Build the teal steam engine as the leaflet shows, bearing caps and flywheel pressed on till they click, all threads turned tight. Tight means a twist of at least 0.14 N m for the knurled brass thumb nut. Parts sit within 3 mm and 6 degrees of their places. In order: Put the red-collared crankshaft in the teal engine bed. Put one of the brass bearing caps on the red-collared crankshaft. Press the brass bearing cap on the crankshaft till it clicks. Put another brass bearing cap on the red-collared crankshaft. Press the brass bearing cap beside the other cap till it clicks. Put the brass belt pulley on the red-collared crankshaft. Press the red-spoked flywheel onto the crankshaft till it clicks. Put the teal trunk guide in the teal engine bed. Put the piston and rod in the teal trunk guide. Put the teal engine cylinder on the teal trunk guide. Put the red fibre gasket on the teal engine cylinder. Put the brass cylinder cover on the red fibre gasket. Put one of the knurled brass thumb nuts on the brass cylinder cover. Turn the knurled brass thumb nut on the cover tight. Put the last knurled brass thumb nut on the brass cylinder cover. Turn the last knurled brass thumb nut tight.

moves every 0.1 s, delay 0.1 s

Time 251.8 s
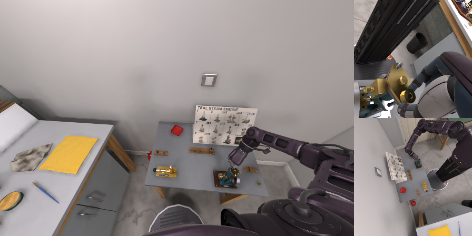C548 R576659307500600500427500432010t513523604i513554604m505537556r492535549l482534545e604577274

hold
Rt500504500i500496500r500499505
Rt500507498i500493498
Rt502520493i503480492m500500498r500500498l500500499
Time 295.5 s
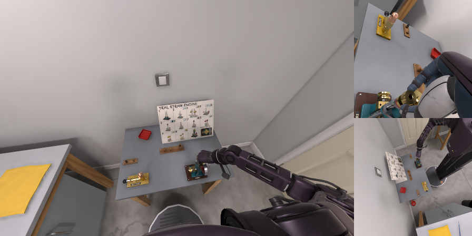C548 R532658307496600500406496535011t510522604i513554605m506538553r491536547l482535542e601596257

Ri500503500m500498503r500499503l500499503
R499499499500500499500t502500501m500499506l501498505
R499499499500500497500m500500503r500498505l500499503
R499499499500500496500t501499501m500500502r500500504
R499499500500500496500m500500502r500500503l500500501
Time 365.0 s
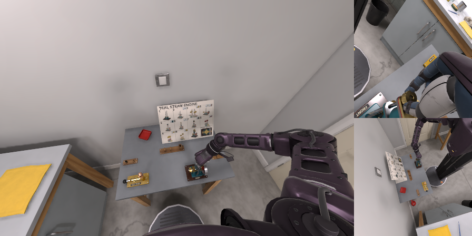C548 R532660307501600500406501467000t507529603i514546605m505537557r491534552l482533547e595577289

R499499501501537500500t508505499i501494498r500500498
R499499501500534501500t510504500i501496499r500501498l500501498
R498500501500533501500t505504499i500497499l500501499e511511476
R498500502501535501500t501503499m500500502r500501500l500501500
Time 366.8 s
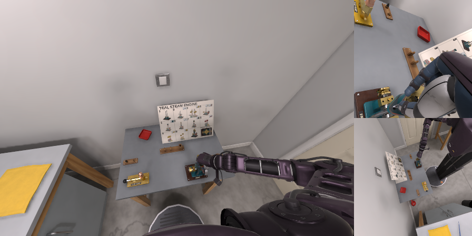C548 R532660306500600500421500561005t513524604i515548604m505537557r492535551l481534546e604583270

Ri497511500m500500502r500499503l500500501
Ri499502500m500500502l500500501
R498499499500499500500i500497501r500501502l501499503
R498500498500489500500i501495501
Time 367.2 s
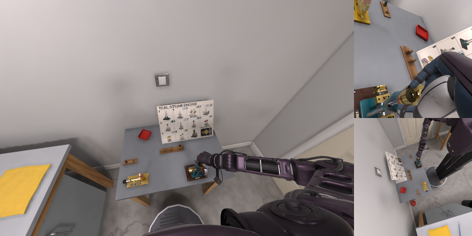C548 R532660307500600501421500561015t513521604i512562605m505536561r492533554l481534548e603583269

R499500499499476500500
R499500500499467500500
R499500501500466500500
R499500502501467499500
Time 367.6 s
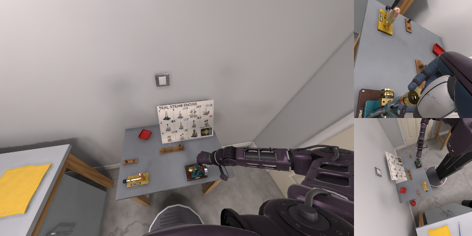C548 R532660306500600500405500531013t513521604i513558606m505537562r492534555l482533550e603578276

R499499501500468499500
R499499500500467500500
R499499499500460500500
R498499499500450500500
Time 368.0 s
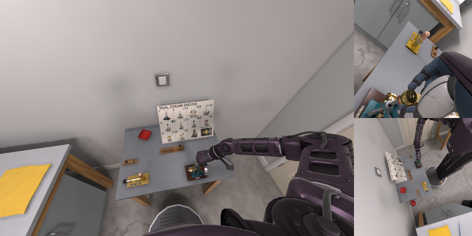C548 R532660307500600501401501486013t513521604i513558606m505536562r492534555l482533550e599574285

R498499499499442500500
R498499500499440500500
R498500500500457500500e474504523
R499500500500479499500
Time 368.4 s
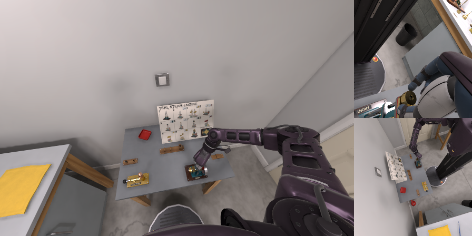C548 R532660306499600500439500421013t513521604i513558606m505536562r492534555l482533550e589578294

hold
hold
hold
Ri500496500
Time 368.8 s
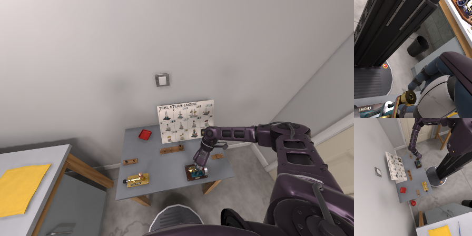C548 R532660307500600500447500415013t513521604i513558606m505537562r492534555l482533550e585578297

Rt500503501i500494500
Ri500493500
Rt500504500
Rt500505500
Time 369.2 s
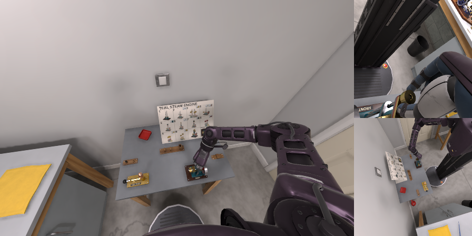C548 R532660307500600500447500415009t513523605i513552606m505537562r492534555l482533550e586578297

Rt501510497i502489496
Rt502522492i504478490m500500497r500500498l500500498
R499500499500516500500t503526489i505473487l501500498
R499500499500539500500t502521491i504477489r500500497
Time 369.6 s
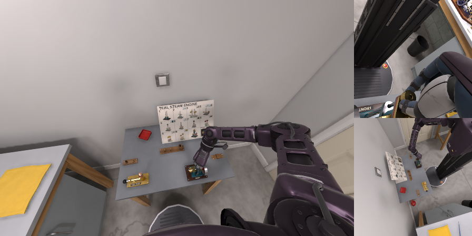C548 R532660307500600500446500416001t513528604i514547605m505537561r492534554l482533549e586578297

R500500499501555500500t502520492i504480491m500500497l501500498
R501500499501559500500t502517494i502486493r500500498e530491471
R501500499500552500500t504512496i502491496m500500497r500500498l500500498
R500499501500542501500t506508498i501491497m500500497r500500498l500500498
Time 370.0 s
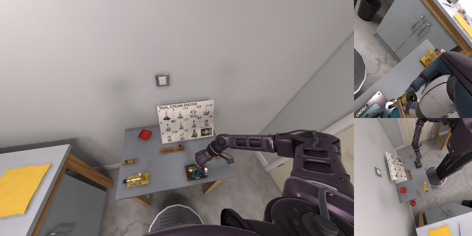C548 R532660307501600500404501473000t507529603i514546604m505537557r492534552l483533547e596576288

R500499501501536501500t509505500i501493499r500500498
R499499500501533500500t511503500i500495499m500500498r500501498l500501498e511502482
R499500500500534501500t505503500m500501500l500501499
R499500502500536501500t500502500i500496499m500500502r500501501l500501501
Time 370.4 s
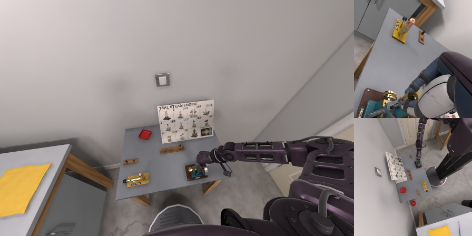C548 R532660306501600500403501523000t513529604i514546605m505537555r492534549l482534545e601575282

R500500502501536500500t499500500i500498499m500500503r500500502l500500502
R501499503501527500500i500499500m500499503r500500503
R501499504501514500500t501501500i500501500m500500503l500499502
Ri500498500r500499502
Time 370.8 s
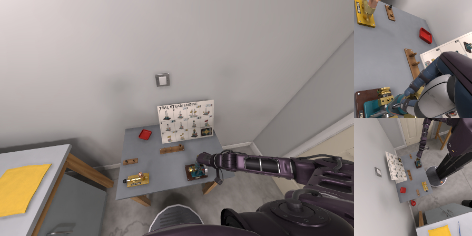C548 R532660306499600499420500560000t512529604i514546605m505537558r492535551l482534546e604582271

R502500505m500500502
Ri499499500r500500502l500500501
Rt500501500l500500501
Rt500498500i499504500m500500501r500500501l500500501
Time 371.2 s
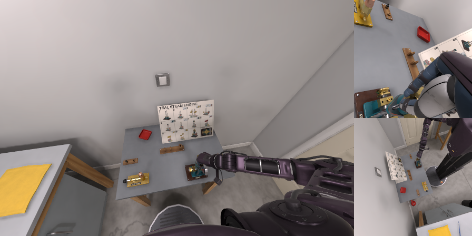C548 R532660306499600499421500561000t513529604i515545606m505537560r492534553l482533548e604583271

Rt499493500i498510500m500500502r500500501l500500501
Rt500491500i498513500r500500501l500500501
Rt500493500i498513500r500500501l500500501
Ri498509499
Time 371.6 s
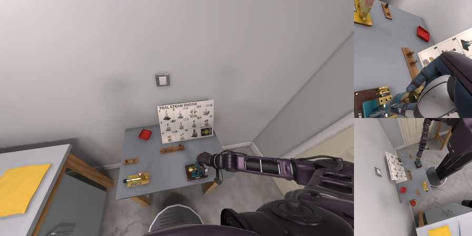C548 R532660307500600500421500561011t513522605i513555606m505537562r492534555l482533549e604582271

Ri499503500
hold
R498497499i500498500
R498491499
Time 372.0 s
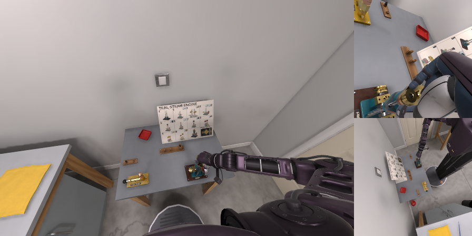C548 R532660307500600500421500561016t513520605i512560605m505537562r492534555l482533550e604582270

R499485500
R499482500
R499483500
R499490499
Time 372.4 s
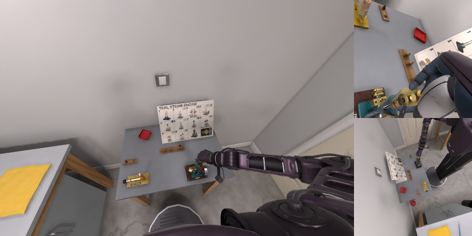C548 R532654307500600500421500561015t513520605i512559605m505537562r492534555l482533550e605579270

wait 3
R499500500
hold
R499501501
hold
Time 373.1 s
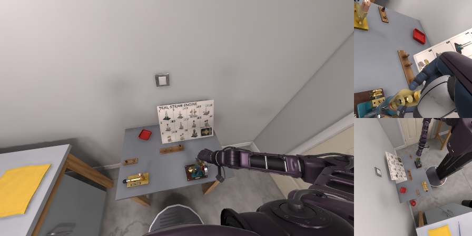C548 R532652307500600500421500561015t513520605i512559605m505537562r492534555l482533550e606578270

hold
hold
R517498500496500503500
R535497500492499506500
R542492498490500507500
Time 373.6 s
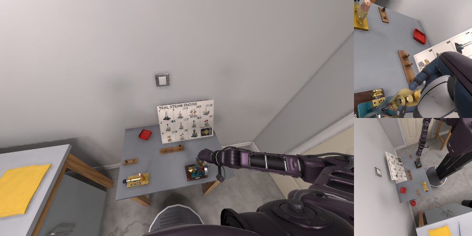C548 R534652307499600498421500561015t513520605i512559605m505537562r492534555l482533550e606576270

R535485493491501507500
R529480489491501507500
R529480487491500507500
R530481487490500507500
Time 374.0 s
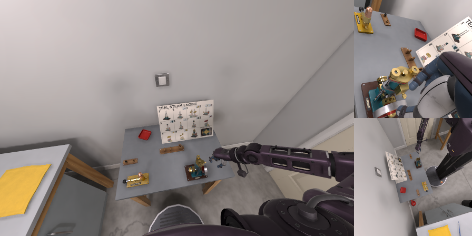C548 R549647304489598485421500561015t513520605i512559605m505537562r492534555l482533550e611562264

R531482489490500508500
R522486493493500506500
hold
hold
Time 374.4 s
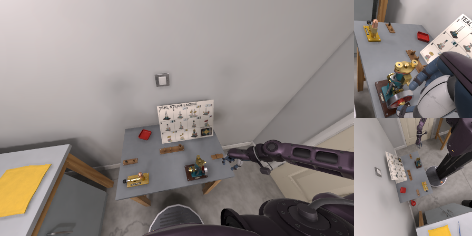C548 R561640300480594474421500562015t513520605i512559605m505537562r492534555l482533550e614555257

hold
hold
hold
hold
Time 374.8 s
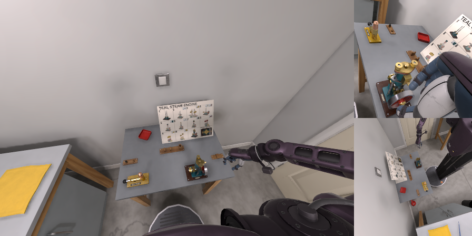C548 R561640299479594473421500561015t513520605i512559605m505537562r492534555l482533550e614554257

hold
hold
hold
hold
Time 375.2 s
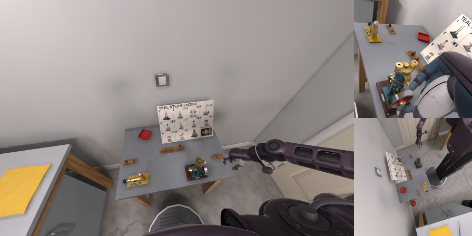C548 R561640299479594473421500561015t513520605i512559605m505537562r492534555l482533550e614554257

hold
hold
hold
hold
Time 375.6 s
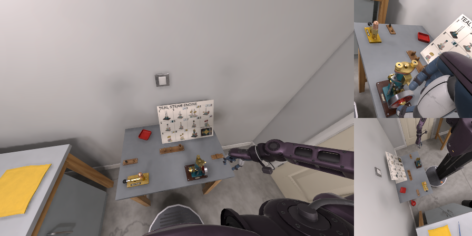C548 R561640299479594473421500561015t513520605i512559605m505537562r492534555l482533550e614554257

done
